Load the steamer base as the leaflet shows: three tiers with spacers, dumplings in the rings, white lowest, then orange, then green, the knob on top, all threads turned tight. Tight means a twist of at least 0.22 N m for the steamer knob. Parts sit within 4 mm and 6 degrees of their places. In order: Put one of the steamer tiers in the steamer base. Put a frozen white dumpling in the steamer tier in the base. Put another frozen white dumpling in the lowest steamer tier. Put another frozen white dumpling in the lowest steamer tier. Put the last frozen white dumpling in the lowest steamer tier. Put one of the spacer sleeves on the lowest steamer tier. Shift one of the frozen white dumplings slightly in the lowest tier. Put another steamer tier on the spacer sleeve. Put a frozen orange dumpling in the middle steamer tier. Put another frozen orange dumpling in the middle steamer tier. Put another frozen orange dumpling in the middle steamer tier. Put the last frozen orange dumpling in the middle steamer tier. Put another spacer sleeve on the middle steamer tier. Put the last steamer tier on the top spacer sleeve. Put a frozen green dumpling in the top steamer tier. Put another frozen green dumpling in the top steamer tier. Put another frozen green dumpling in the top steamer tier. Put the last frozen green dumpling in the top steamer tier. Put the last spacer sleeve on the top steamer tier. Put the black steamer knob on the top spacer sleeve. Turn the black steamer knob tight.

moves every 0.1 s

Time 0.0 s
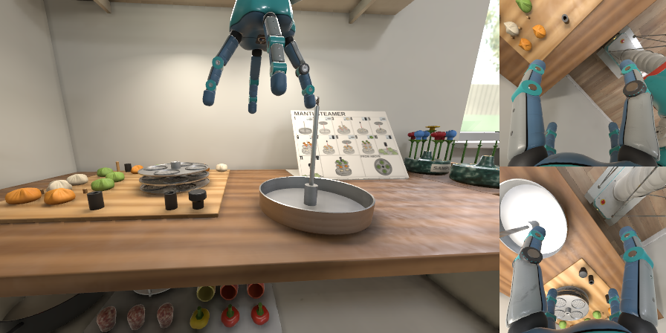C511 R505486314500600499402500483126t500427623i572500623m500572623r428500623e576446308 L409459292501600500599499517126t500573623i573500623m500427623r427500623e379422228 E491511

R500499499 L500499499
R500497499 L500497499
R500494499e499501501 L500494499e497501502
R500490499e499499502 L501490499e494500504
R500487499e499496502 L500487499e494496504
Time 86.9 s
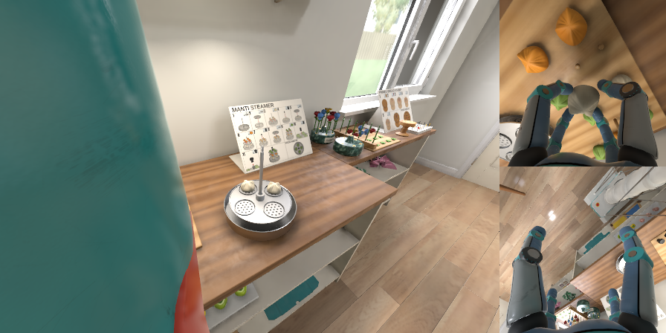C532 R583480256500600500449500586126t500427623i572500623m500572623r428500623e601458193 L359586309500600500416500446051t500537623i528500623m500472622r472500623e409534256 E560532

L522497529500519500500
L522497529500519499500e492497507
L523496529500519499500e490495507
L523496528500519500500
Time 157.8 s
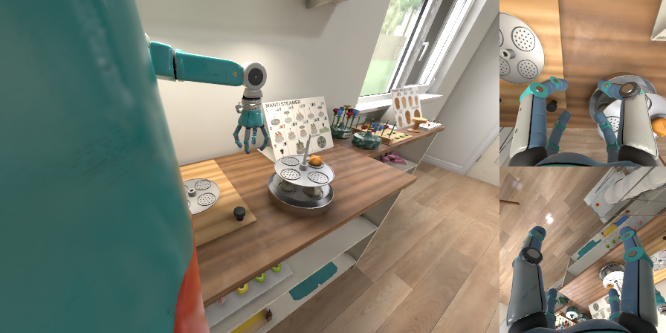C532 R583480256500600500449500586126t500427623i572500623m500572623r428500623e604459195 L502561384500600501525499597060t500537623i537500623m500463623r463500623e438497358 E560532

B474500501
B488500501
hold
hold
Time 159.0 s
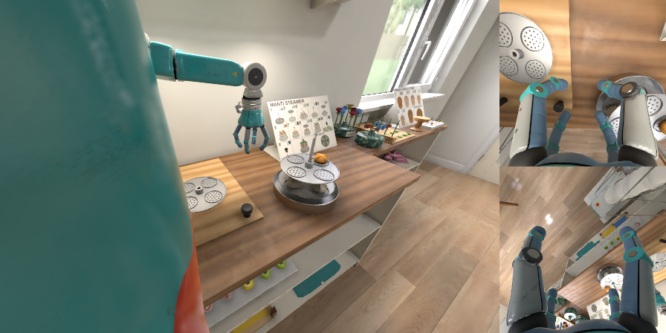C532 R583480256500600500449500586126t500427623i572500623m500572623r428500623e601458193 L502562384500600501525499597060t500537623i537500623m500463623r463500623e436497357 E560532

Le500513496
Le501527491
L500499499e503533487
Le506533486
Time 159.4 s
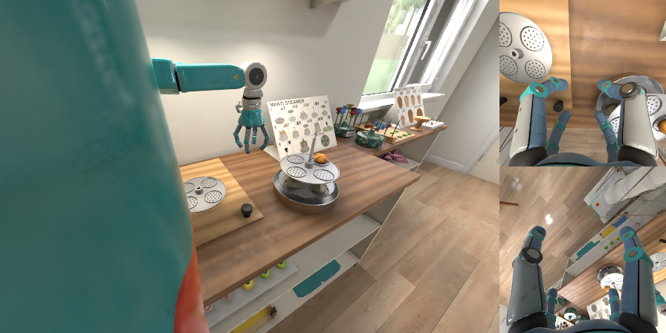C532 R583480256500600500449500586126t500427623i572500623m500572623r428500623e601459193 L502562384500600501525499597060t500537623i537500623m500463623r463500623e436506354 E560532

Le508533485
Le511532484
L500498500e514530483
Le516528483
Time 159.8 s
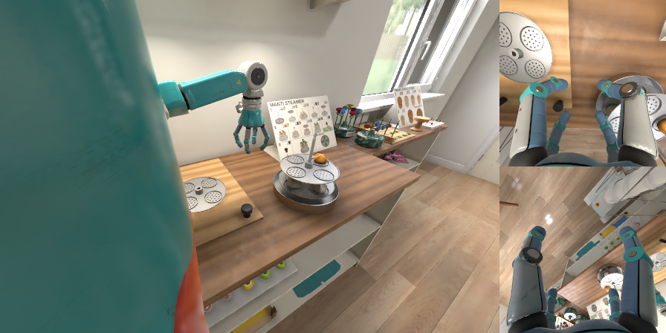C532 R583480256500600500449500586126t500427623i572500623m500572623r428500623e601458193 L502562384500600500525500597060t500537623i537500623m500463623r463500623e441520347 E560532

Le518526483
Le517522485
hold
hold
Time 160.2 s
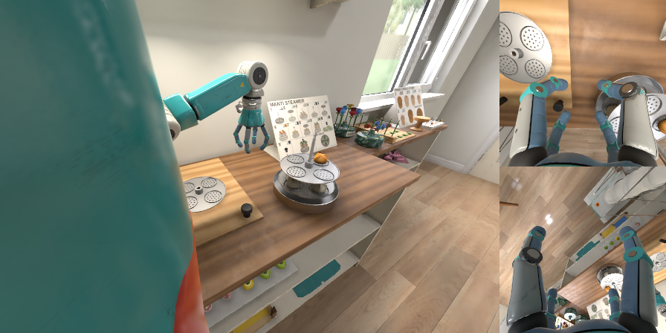C532 R583480256499600500449500586126t500427623i572500623m500572623r428500623e601458193 L502561384500600500525500597060t500537623i537500623m500463623r463500623e447528341 E560532

hold
hold
hold
L483501499500498500500e481497499
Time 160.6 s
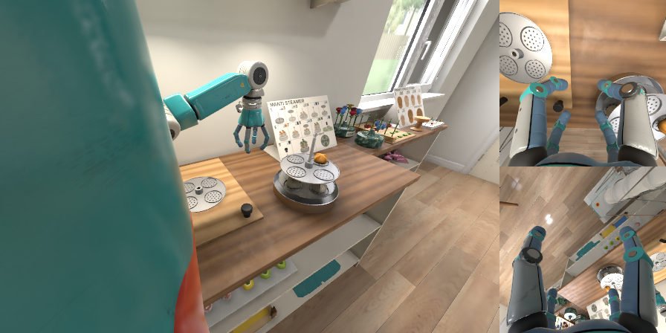C532 R583480256499600500449500586126t500427623i572500623m500572623r428500623e601458193 L501562384500600501525499597060t500537623i537500623m500463623r463500623e447528341 E560532

L466504498500496500500e461491499
L453506496500495500500e447484498
L447507496500494499500e441478496
L446507495500494499500e445479490
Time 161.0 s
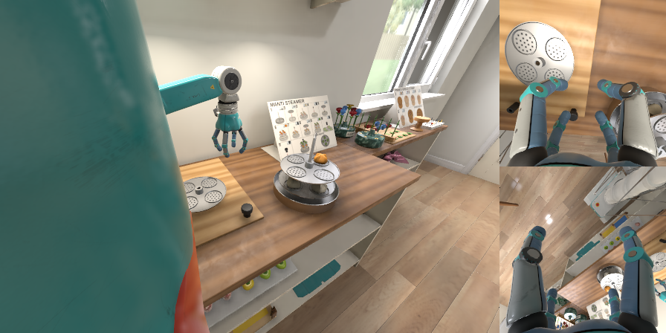C532 R583480256500600500449500586126t500427623i572500623m500572623r428500623e601458193 L481565383500600501517499599060t500537623i537500623m500463623r463500623e426521340 E560532

L447507494500494500500
L447508491499493500500
L447508489499493500500
L448508485500494500500
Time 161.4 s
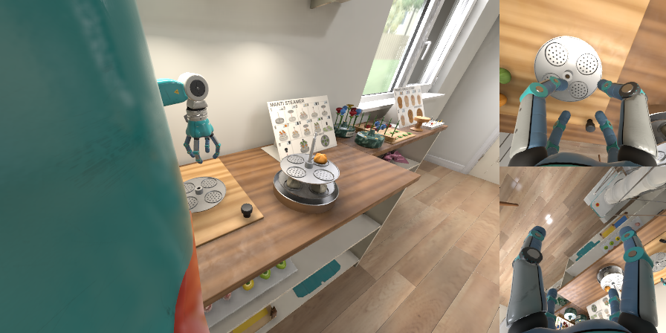C532 R583480256499600500449500586126t500427623i572500623m500572623r428500623e601458193 L458569379500600501507499600060t500537623i537500623m500463623r463500623e407517330 E560532

L450508482500494500500
L450508478500494500500e469497462
L452509475500493500500e471498459
L453509472500493500500e475498457
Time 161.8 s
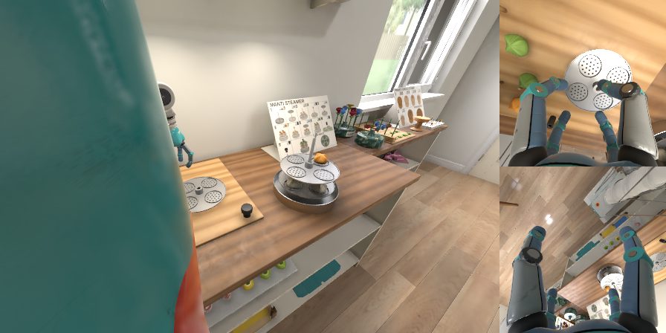C532 R583480256499600499449500586126t500427623i572500623m500572623r428500623e601458193 L437573369500600501497499600060t500537623i537500623m500463623r463500623e393515314 E560532

L456509470500494500500e480500454
L459509467500494500500e483498453
L461510463500493500500e484495452
L464509460500494500500e486492451
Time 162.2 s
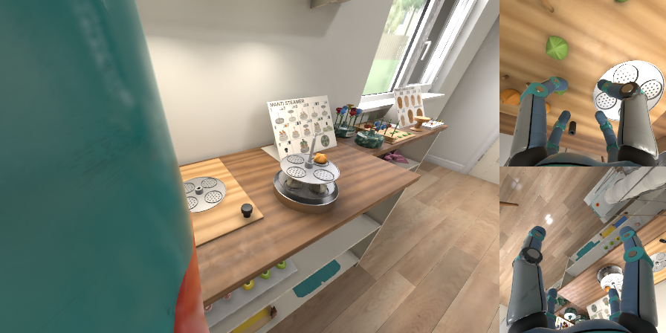C532 R583480256500600499449500586126t500427623i572500623m500572623r428500623e601458193 L419577354500600501487499599060t500537623i537500623m500463623r463500623e385514293 E560532

L468509458499494500500
L471510456500493500500e499498447
L474511454500493500500e511510438
L479511451500494500500e523518435
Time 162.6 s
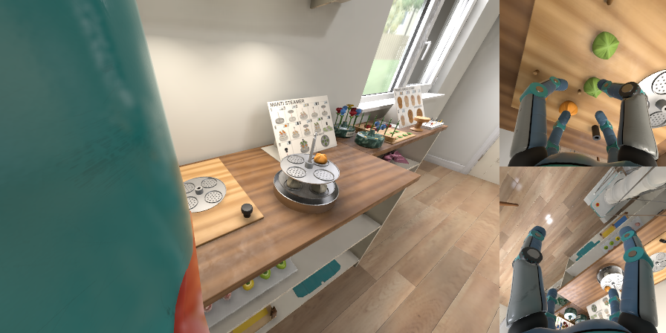C532 R583480256500600500449500586126t500427623i572500623m500572623r428500623e601458193 L407582334500600501478499597060t500537623i537500623m500463623r463500623e385513269 E560532

L484510451500494500500e532519437
L487510452500494500500e539518442
L490510455499494500500e541514450
L493508464499496500500e530505464
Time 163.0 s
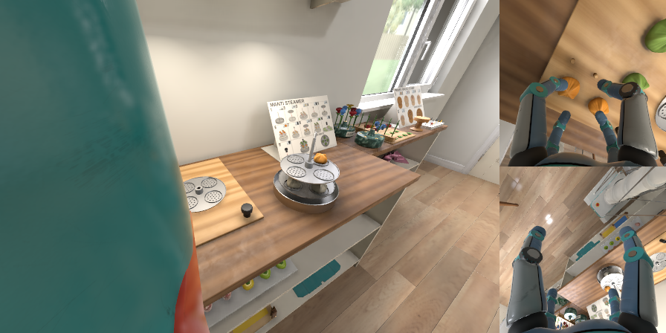C532 R583480256500600500449500586126t500427623i572500623m500572623r428500623e601458194 L402586314500600500469500595060t500537623i537500623m500463623r463500623e401521244 E560532

L496506474500497500500e512493478
L497503486
L498501494
hold
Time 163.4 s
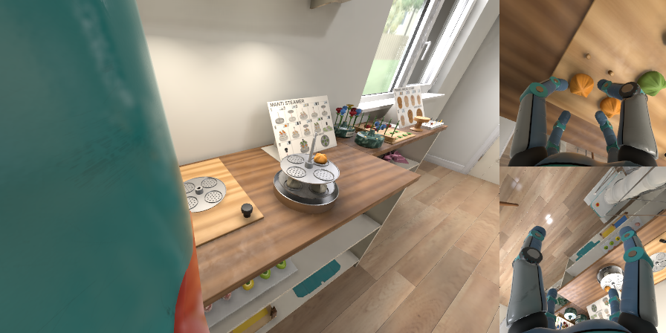C532 R583480256500600500449500586126t500427623i572500623m500572623r428500623e601458194 L401588309500600501468499595060t500537623i537500623m500463623r463500623e404518238 E560532

hold
hold
hold
L499509500499499500500t500501500i501500500m500498500r499500500
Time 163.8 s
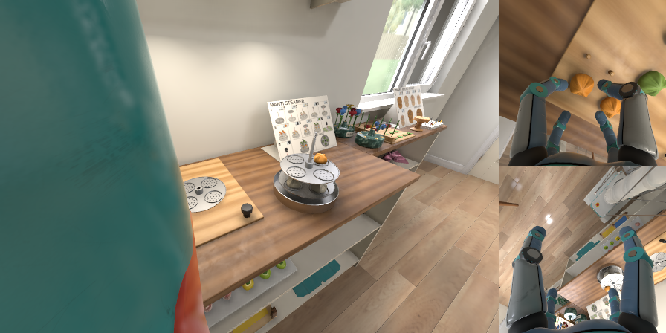C532 R583480256500600500449500586126t500427623i572500623m500572623r428500623e601458193 L401588309500600501468500595060t500537623i537500623m500463623r463500623e404518238 E560532

L499519499
L499522499
L499520500t500501500i501500500
L500517500
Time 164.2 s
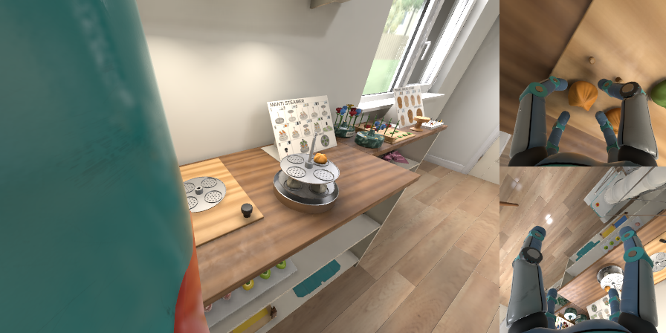C532 R583480256500600500449500586126t500427623i572500623m500572623r428500623e601458193 L401598308500600500467500594063t500538623i538500623m500462623r462500623e406521240 E560532

L500514500
L500508500
hold
hold
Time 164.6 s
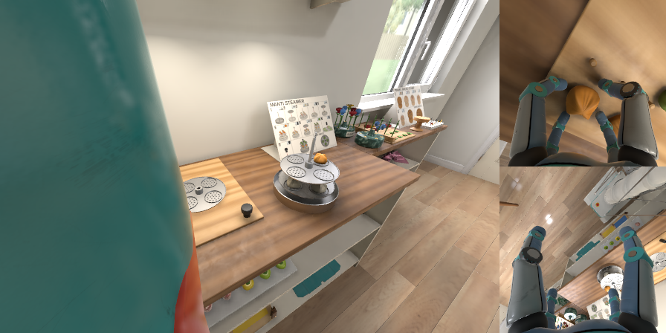C532 R583480256500600500449500586126t500427623i572500623m500572623r428500623e601458193 L401601308500600500467500594063t500538623i538500623m500462623r462500623e406523241 E560532

hold
hold
hold
hold
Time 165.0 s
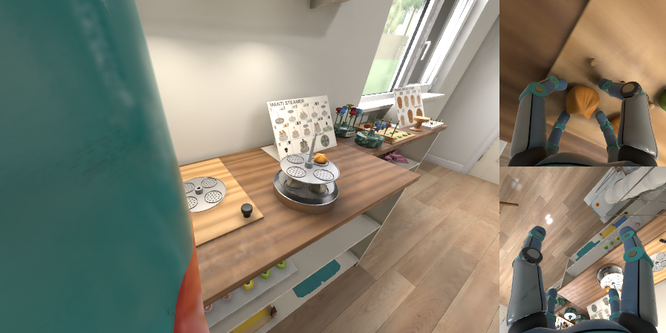C532 R583480256500600500449500586126t500427623i572500623m500572623r428500623e601458193 L401601308500600500467500594063t500538623i538500623m500462623r462500623e406523241 E560532

L499499499
hold
hold
hold
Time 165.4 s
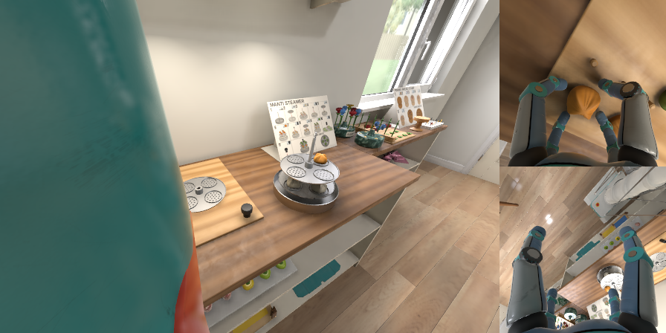C532 R583480256500600500449500586126t500427623i572500623m500572623r428500623e601458193 L401601308500600500467500594063t500538623i538500623m500462623r462500623e406523240 E560532

Lt500495500i495500500m500505500r505500500
hold
Lt500495500i495500500m500505500r505500500
Lt500495500i495500500m500505500r505500500
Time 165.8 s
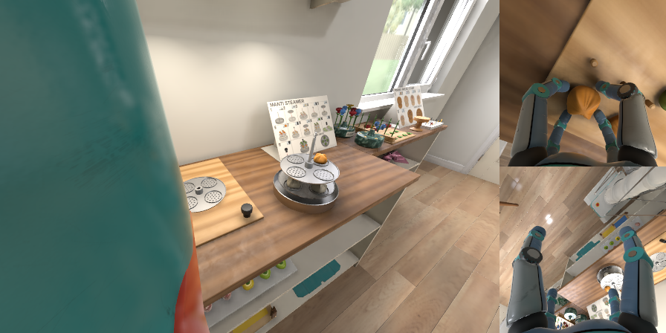C532 R583480256500600500449500586126t500427623i572500623m500572623r428500623e601458193 L401601308500600500467500594054t500533623i534500623m500466623r467500623e406523240 E560532

Lt500495500i495500500m500505500r505500500
Lt500495500i495500500m500505500r505500500
Lt500495500i495500500m500505500r505500500
Lt500497500i495500500m500506500r505500500
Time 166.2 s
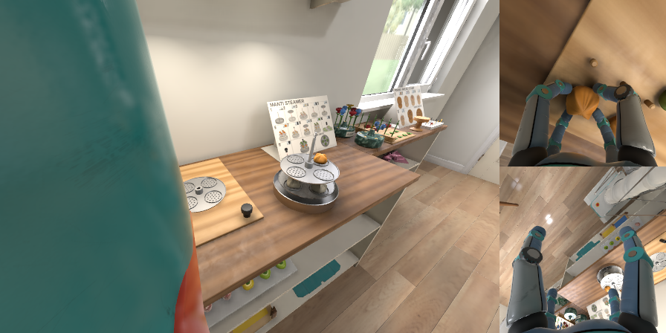C532 R583480256500600500449500586126t500427623i572500623m500572623r428500623e601458193 L401601308500600500467500594045t500529624i529500623m500470624r471500624e406523240 E560532

Lt500497499i497500499m500504499r504500499
L500499500i497500499
L500490500
L500475500
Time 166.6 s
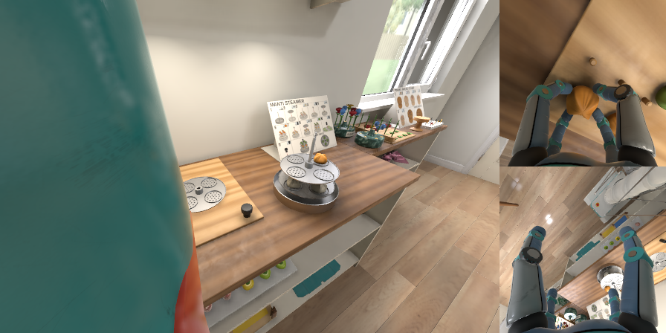C532 R583480256500600500449500586126t500427623i572500623m500572623r428500623e601458193 L401598308500600500467500594044t500528623i529500623m500471623r471500623e406522240 E560532

L506466505500503500500
L517465514500509500500
L528473523500514500500
L534483529500516500500
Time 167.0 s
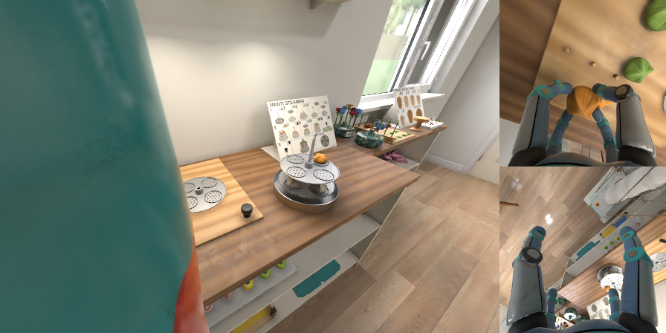C532 R583480256500600500449500586126t500427623i572500623m500572623r428500623e601458193 L409585315500600500481500598044t500528623i529500623m500471623r471500623e401520243 E560532

L537489531500517500500e493517536
L538491531500519500500
L538491531500519500500
L538491531500519500500
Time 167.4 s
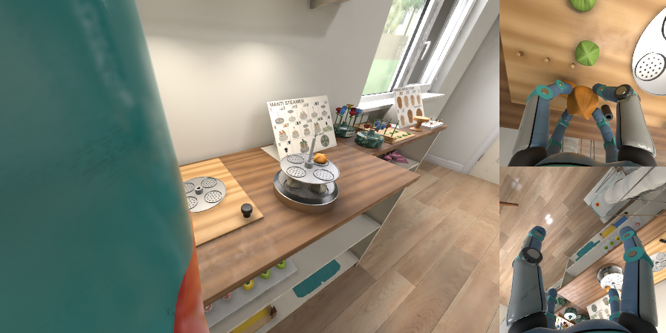C532 R583480256500600500449500586126t500427623i572500623m500572623r428500623e601458193 L426582329499600500509500600043t500528623i529500623m500471623r471500623e398527260 E560532

L538491530500518500500
L539490531500518500500e495504558
L538490530500518500500e490493564
L538491530500519499500e494488566
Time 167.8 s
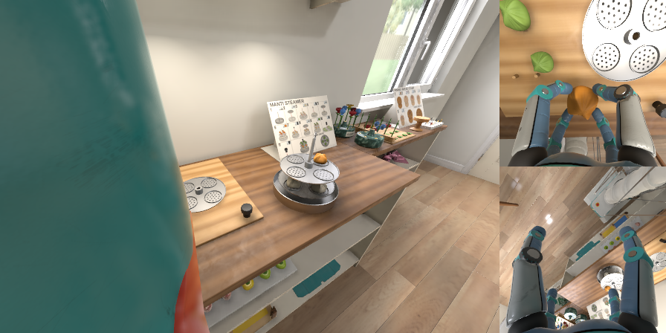C532 R583480256500600500449500586126t500427623i572500623m500572623r428500623e601458193 L443578343499600500536500593043t500528623i529500623m500471623r471500623e396529285 E560532

L538491529500519499500e504491563
L538491529500518500500e515497556
L538491529500518500500e522500550
L540491529500519499500e522491554
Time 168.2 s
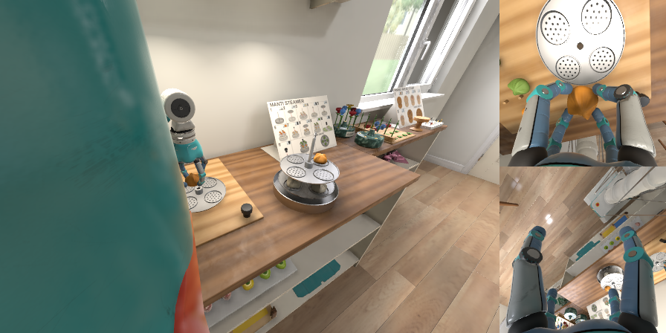C532 R583480256500600500449500586126t500427623i572500623m500572623r428500623e601458193 L460575356499600500561500579043t500528623i529500623m500471623r471500623e401526310 E560532

L539491528500518500500e524489550
L539490528500518500500
L539491528500518500500
L539491528500518499500
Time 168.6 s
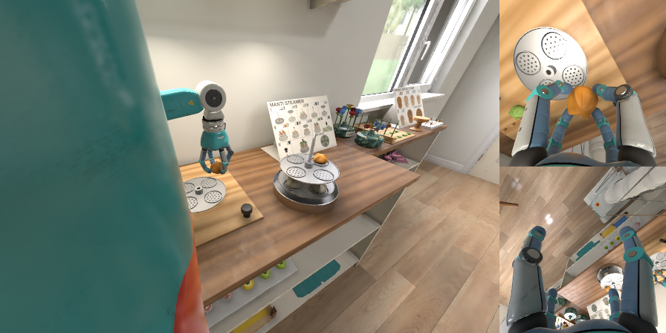C532 R583480256500600500449500586126t500427623i572500623m500572623r428500623e601459193 L477572368499600500580501560043t500528623i529500623m500471623r471500623e413523330 E560532

L540490528500519499500
L540490527500519500500e540496528
L540491526501518500500e542496524
L541491526501518500500e543493522
